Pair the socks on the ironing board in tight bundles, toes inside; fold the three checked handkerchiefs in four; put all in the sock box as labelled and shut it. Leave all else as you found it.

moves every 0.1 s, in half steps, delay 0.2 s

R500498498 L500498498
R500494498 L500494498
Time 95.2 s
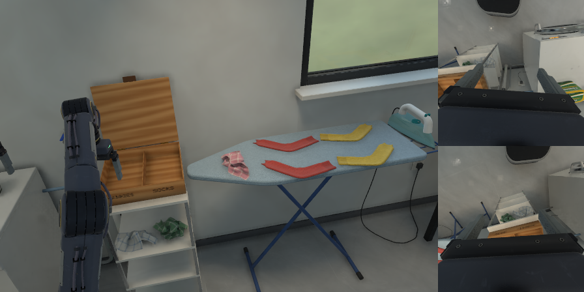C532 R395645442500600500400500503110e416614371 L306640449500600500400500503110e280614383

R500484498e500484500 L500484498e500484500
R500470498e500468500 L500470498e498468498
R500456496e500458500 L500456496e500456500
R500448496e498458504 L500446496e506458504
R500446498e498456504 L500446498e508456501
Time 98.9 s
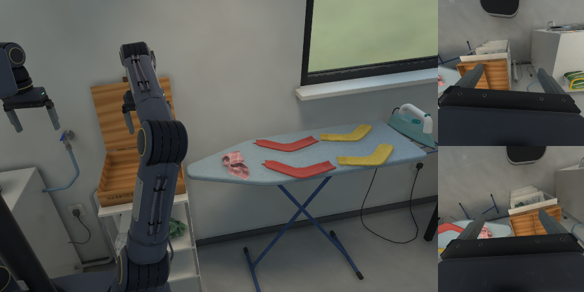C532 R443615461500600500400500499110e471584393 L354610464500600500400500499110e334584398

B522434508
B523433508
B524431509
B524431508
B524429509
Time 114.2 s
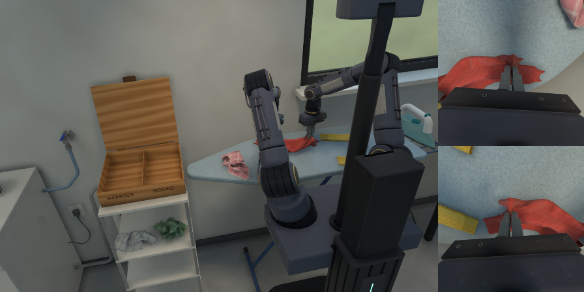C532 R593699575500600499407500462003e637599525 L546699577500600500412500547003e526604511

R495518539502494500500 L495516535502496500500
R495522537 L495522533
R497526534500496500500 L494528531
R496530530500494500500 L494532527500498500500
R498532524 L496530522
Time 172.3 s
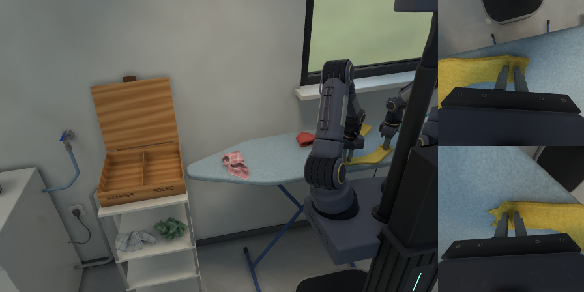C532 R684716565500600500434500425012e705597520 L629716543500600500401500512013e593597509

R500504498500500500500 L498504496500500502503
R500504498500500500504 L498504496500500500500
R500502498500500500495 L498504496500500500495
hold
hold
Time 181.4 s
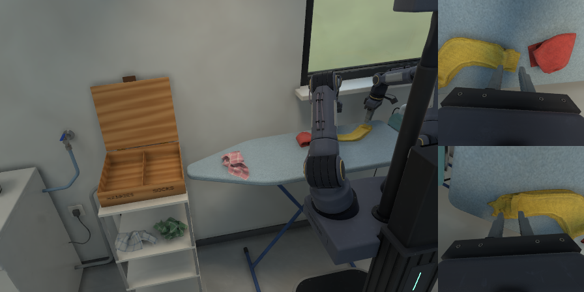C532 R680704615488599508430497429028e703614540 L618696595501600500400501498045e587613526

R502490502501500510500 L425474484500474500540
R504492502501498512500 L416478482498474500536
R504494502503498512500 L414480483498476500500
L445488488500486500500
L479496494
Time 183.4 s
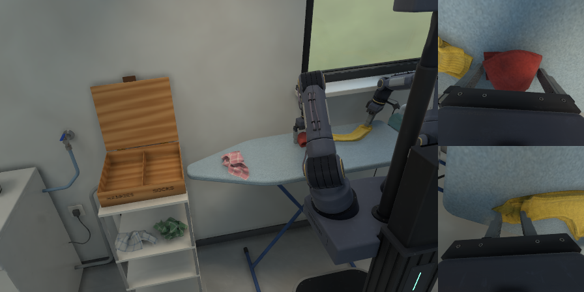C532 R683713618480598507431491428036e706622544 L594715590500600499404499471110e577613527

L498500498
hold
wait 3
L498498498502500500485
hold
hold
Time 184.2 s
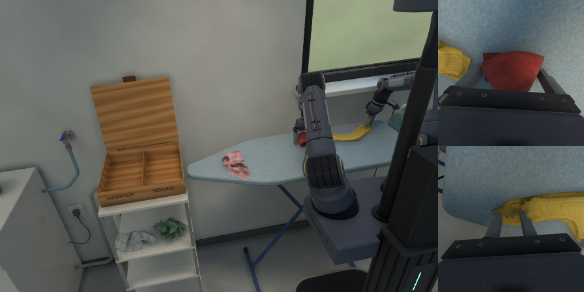C532 R683713619480598507431491428036e706622544 L594716590500600500404500471110e577613527

hold
hold
hold
L500500496500500500490
L500500496500500500490
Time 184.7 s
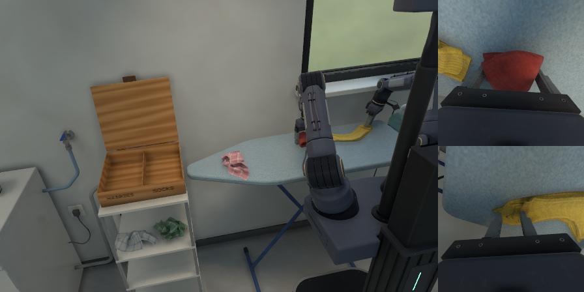C532 R683713619480598507431491428036e706622544 L594716590500600500404500471095e577613527

L500498498500500500493
L498498498
hold
hold
L500498498500500500490
hold
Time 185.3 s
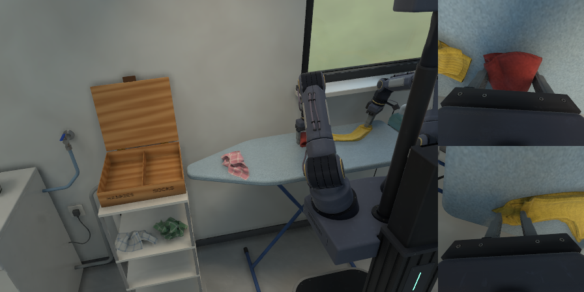C532 R683713619480598507431491428036e706622544 L594716590500600500404500471078e577613527

hold
hold
L498498498500500500490
L498498498500500500490
L498500498500500500497
hold
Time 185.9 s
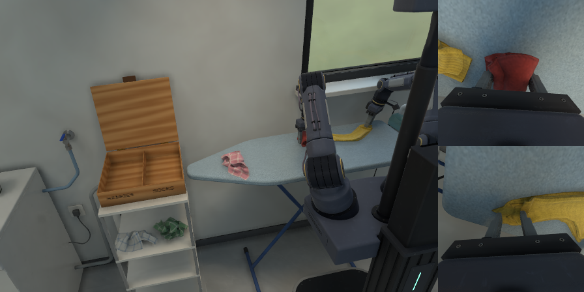C532 R683713619480598507431491428036e706622544 L594716590499600499404499471058e577613527

L498498498500500500490
hold
hold
hold
L500500498502500500490
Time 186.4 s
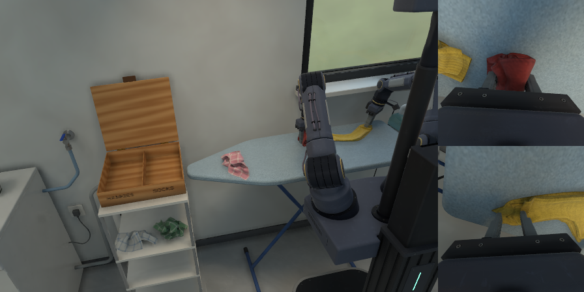C532 R683713619480598507431491428036e706622544 L594716590499600499404499471045e577613527

L500500498500500500490
hold
hold
hold
L498498496502500498494
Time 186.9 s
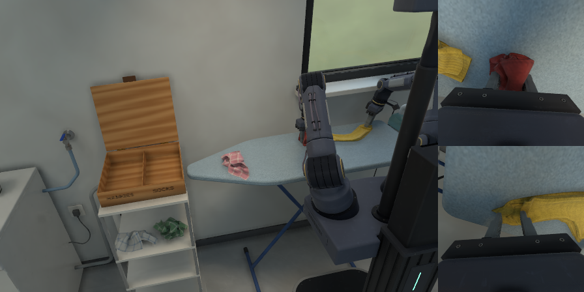C532 R683713619480598507431491428036e706622544 L594716590499600499404499471036e577614527

hold
hold
L500500498
hold
hold
hold
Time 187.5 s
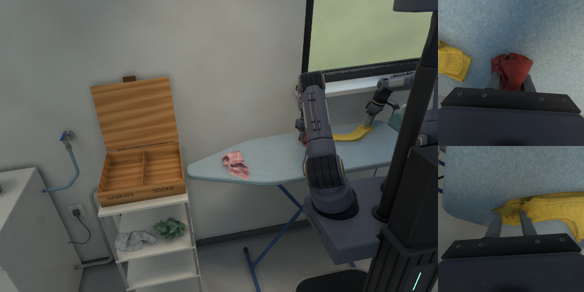C532 R683713619480598507431491428036e706622544 L594716590500600500404500471031e577613527

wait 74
R498502498
R498504498
R498506498
R498504498
R498506498
R496506498
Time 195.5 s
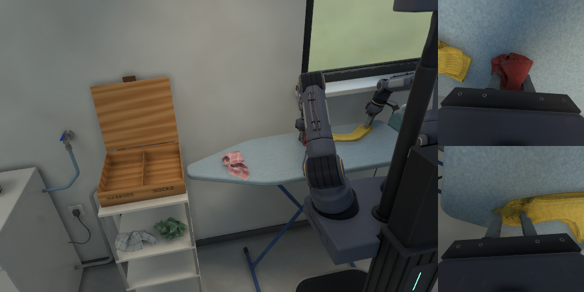C532 R683715619480598507431491428036e706623545 L594716590500600500404500471031e577613527

R496506498
R496506498
hold
hold
hold
R496504498500500502490
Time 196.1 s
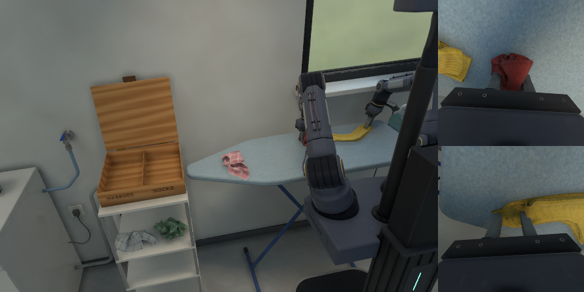C532 R683716619481598507430492429036e706623545 L594716590500600500404500471031e577613527

R496504498500500502490
R498504498500500500490
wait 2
R496504496
hold
R496504496
R498504496498498502490
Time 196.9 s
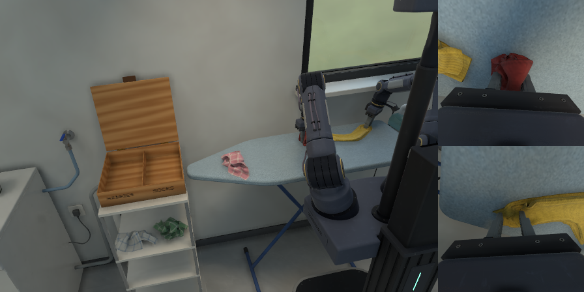C532 R683716619481598508430492429027e706623545 L594716590500600500404500471031e577613527

R498504496498498502490
R496506496500500500490
hold
R498504496500500500503
hold
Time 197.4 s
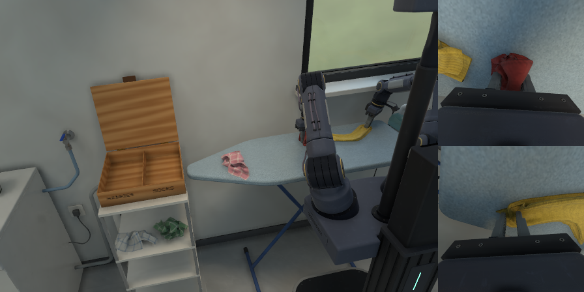C532 R682716619481598507431492428017e706623545 L594716590500600500404500471031e577613527

R498506496500500500494
hold
R498506496498500500494
hold
hold
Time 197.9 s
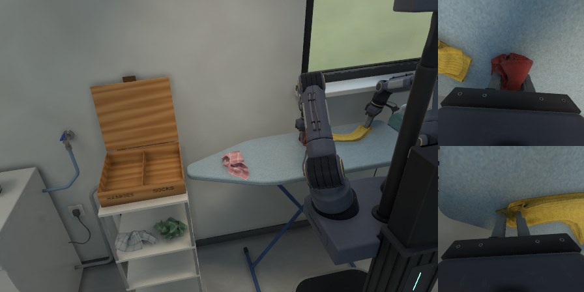C532 R682716619481598507431492429020e706623545 L594716590500600500404500471031e577613527

R498504498
R498504498500500500494
R498506498500500500494
R500506498502500500494
R500504498
hold
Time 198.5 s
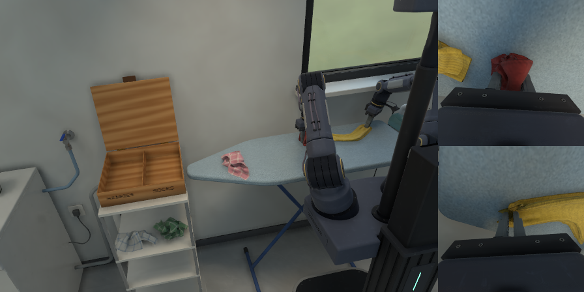C532 R682716619480598507431491429003e706623545 L594716590500600500404500471031e577613527

R500506498
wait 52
R500492496502500496500 L500490498
R500480494505500490500 L498482496500498500500
R497472490507500487500 L498474496
R493470489507500489500 L496474494
R493472489507500489500 L495472492
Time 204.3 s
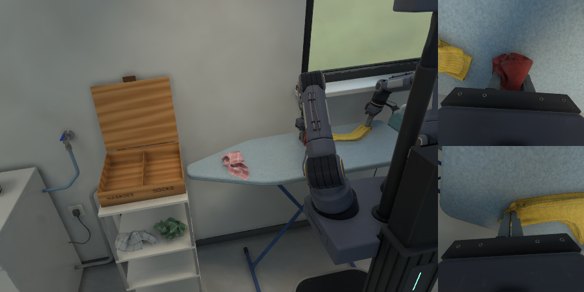C532 R682713618485598509430496428003e704619543 L594714590500600500404500471030e577612526

R493478487507500487500 L495470492
R489480485509500485500 L491468491500502500500
R484482481511502481500 L485466487
R480484477512502479500 L477462484500502500500
R476484478512502479500 L468460480500504500500
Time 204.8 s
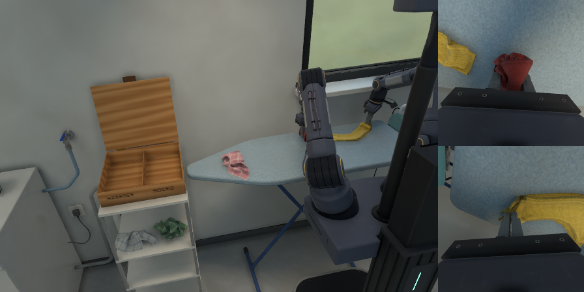C532 R681708616494599515430507429003e700612539 L593707589500600500404500471030e575608523

R476488478511502481500 L464464477
R476492476510502479500 L460466473500504500500
R480498475510502479500 L457474469500504500500
R478504476512502477500 L451476466500506500500
R480510477512502477500 L445480460500506500500
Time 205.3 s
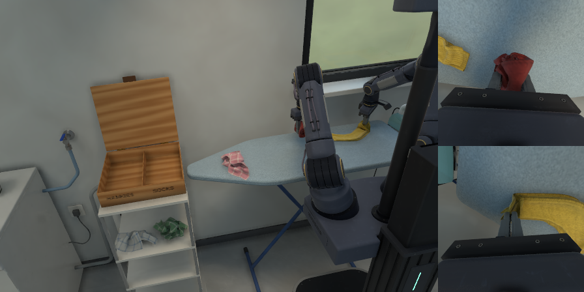C532 R674705610515595526433529432003e687602534 L584697583500600500403500474030e568600514

R478516478512502477500 L436482455500506500500
R480520477510502479500 L430484449500506500500
R480522479510502479500 L430488449500506500500
R489512487507502487500 L457494467
R496504494504500496500 L485498487
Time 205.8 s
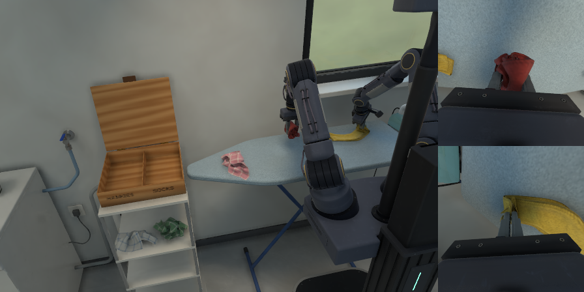C532 R669709604534587536439549437003e670601534 L568692572500600500402500480030e558593503

hold
hold
hold
hold
L502498498
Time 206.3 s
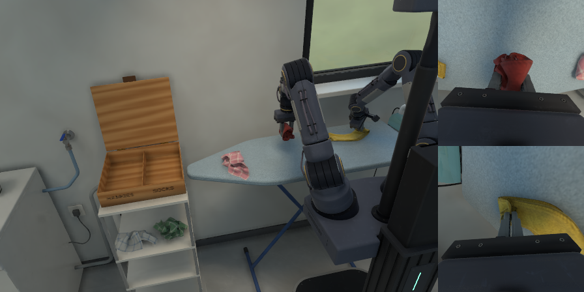C532 R668710603537585538441553439003e668601534 L564692569500600500402500481030e557593502

hold
L502498498
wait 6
R498502494502500498500
R493506490
R491508491504500498500
R493506490504500496500
R495504492504500496500
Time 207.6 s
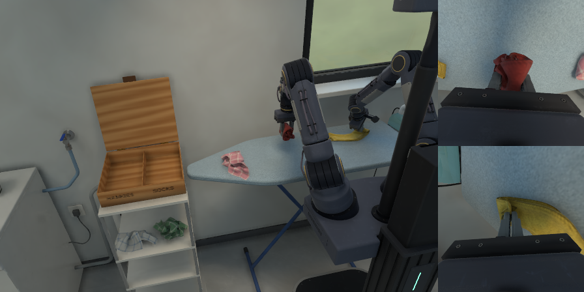C532 R667711602538584539442554439003e666601534 L564692569500600500402500481030e557593502

R498502494504500496513
R498500494
R498498494
hold
R500498496
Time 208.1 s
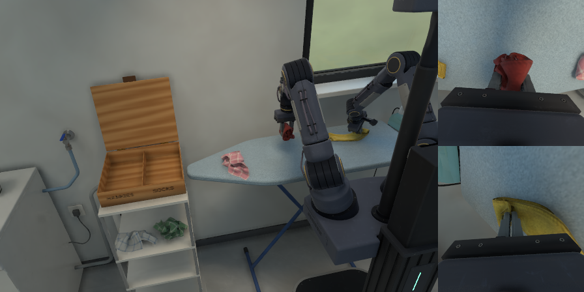C532 R666712601540582541443557441003e663602534 L564692569500600500402500481030e557593502

hold
R498498496
R498496496
R498496496500500502500
R498490494496500504500
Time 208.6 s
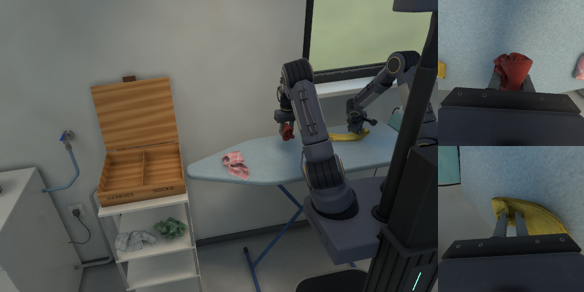C532 R665712600540582541443557441016e662601534 L564692569500600500402500481030e557593502

R495484492491500509500
R493476492489500511500
R493472490489500511500
R493470490489502511500
R495472492489502513518
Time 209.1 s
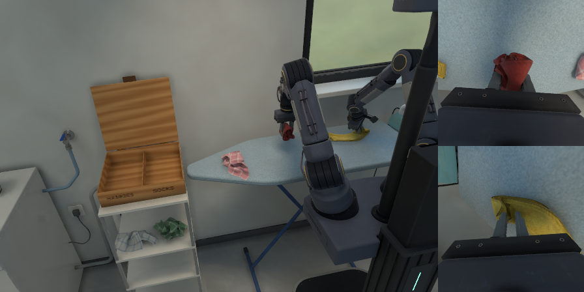C532 R664708599535587535440550437016e670599532 L564692569500600500402500481030e557593502

R500478498485500515500
R504482502481500518500
R508486505479500520500
R511484509478500522500
R515486513478500522500
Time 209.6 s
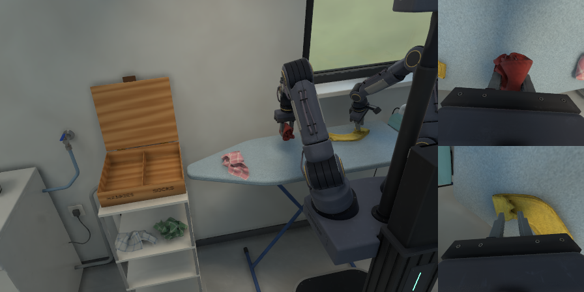C532 R664703599523595523434532432034e681599531 L564692569500600500402500481030e557593502

R517488517480500522500
R522490520480500522500
R522492520481500520500
R515496513487500513500
R504498504496500504500
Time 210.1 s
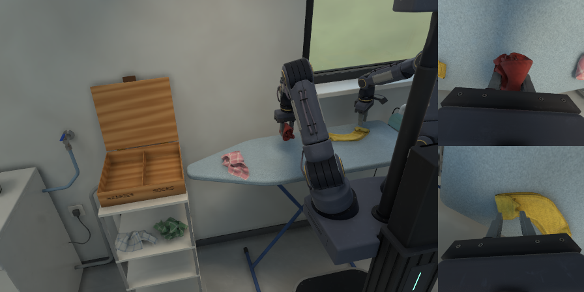C532 R668700603506600505430508429034e689603535 L564692569500600500402500481030e557593502

hold
hold
R508514505498500506500
R515528513497498512500
R517534515495498514500
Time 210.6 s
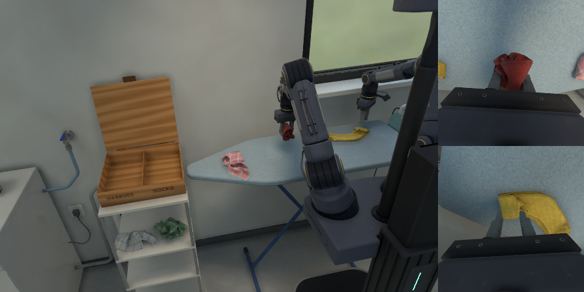C532 R670699605500600500430499428034e692607538 L564692569500600500402500481030e557593502

R511530509495498514500
R506526504497498510500
R502524500
R500522498498498502500
R500520498
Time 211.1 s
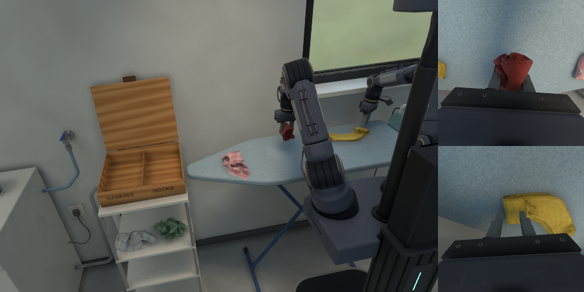C532 R673708608488599496432489427034e697614543 L565692569500600500402500481030e557593502

R500518498498498502500
R500516498
hold
hold
hold
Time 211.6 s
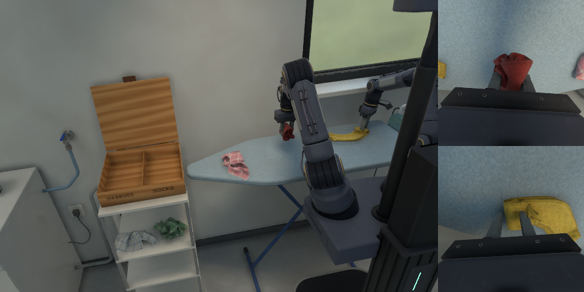C532 R673713608487599494434487426034e697617545 L565692569500600500402500481030e557593502

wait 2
R498502498
R498504498
R498506496
R500506496
R500506498
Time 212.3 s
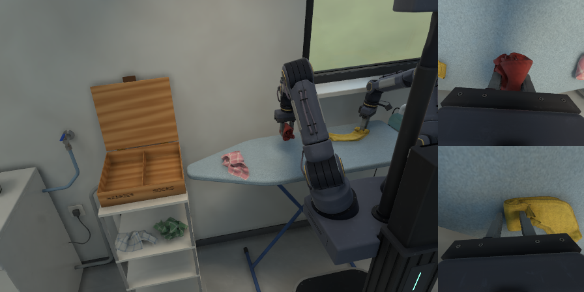C532 R673714608487599494433487427034e697617545 L564692569500600500402500481030e557593502

R500506498
R498504498
R498504496
hold
R500504498500500500494
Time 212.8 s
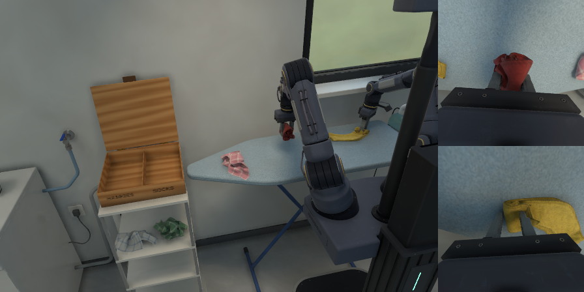C532 R673715608487599494433487427034e697618545 L565692569500600500402500481030e557593502

hold
hold
R498504496
hold
hold
R500506500500500500492
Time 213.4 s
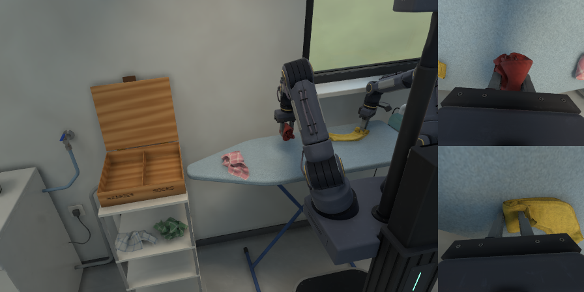C532 R672715608487599493434486427028e697618545 L564692569500600500402500481030e557593502

hold
R502504500502500500494
hold
R504506500502500498494
hold
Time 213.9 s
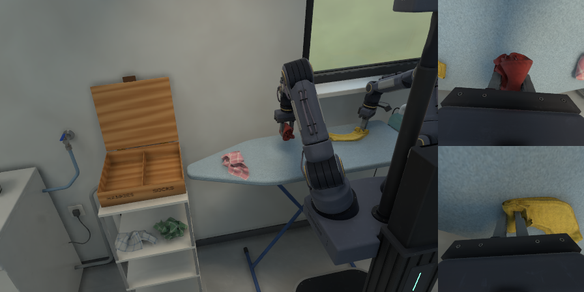C532 R672715608486599493434486426015e697618545 L564692569500600500402500481030e557593502

R502506498500500500497
R502504498
hold
hold
hold
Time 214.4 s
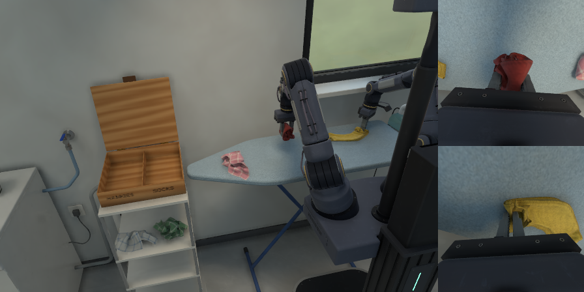C532 R672715608486599493434486426007e697618545 L564692569500600500402500481030e557593502

hold
hold
hold
R504506498
hold
hold
hold
hold
hold
R504504498
hold
R502506498
hold
hold
hold
hold
R504504498
hold
R504506498
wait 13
R504504498
hold
R504506498
R502506498
hold
hold
hold
hold
hold
hold
hold
R504504498
hold
hold
R502506498
hold
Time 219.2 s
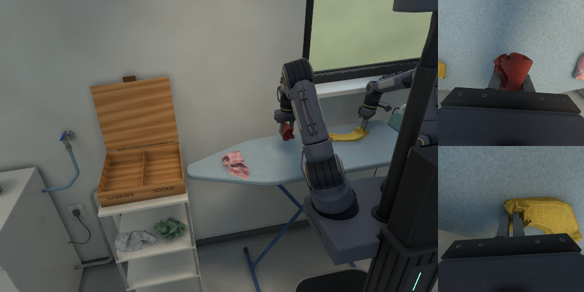C532 R672715608486599493434486426007e697618545 L564692569500600500402500481030e557593502

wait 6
R504504498
hold
hold
hold
R502492496504504494500
R500478494507508487500
R497470492507508485500
R495470490507508487500
R493474490507508487500
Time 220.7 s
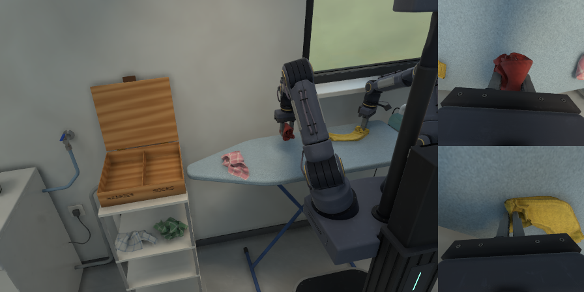C532 R672712607493600497430493429006e694614543 L564692569500600500402500481030e557593502

R491478489507508487500
R489480487507512485500
R487482485509518483500
R484484481511522483500
R482486477511522483500
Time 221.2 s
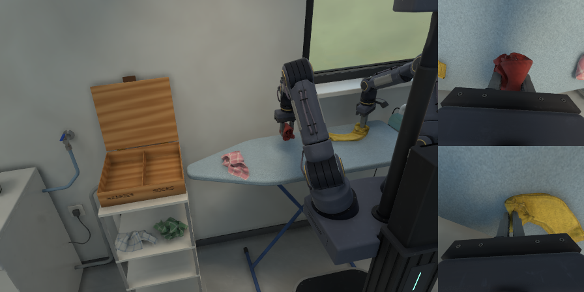C532 R670706604505600504423506437006e688606538 L564692569500600500402500481030e557593502

R480488477511520485500
R478490478511520485500
R476494480511522485500
R475496482509522483500
R475500484509522481500
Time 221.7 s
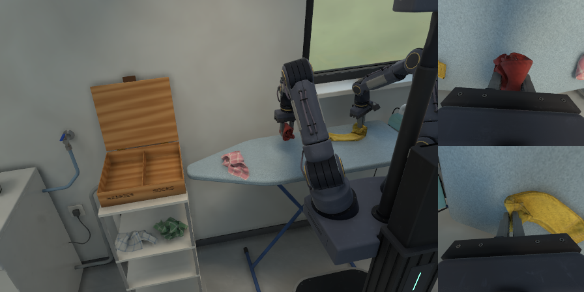C532 R664704599521597511414523455006e678601534 L564692569500600500402500481030e557593502

R475504488506522479500
R471510486506524479500
R469514488506524479500
R469516488506524479500
R471516488504524480500
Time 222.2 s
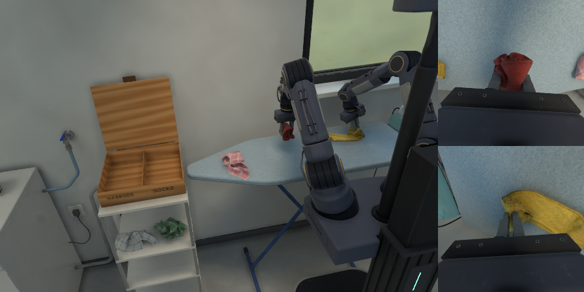C532 R658705596538592511412540473006e665602535 L564692569500600500402500481030e557593502

R475516490504524480500
R479516492504522480500
R485512493503516488500
R486510495502510496500
R490508497502508498500
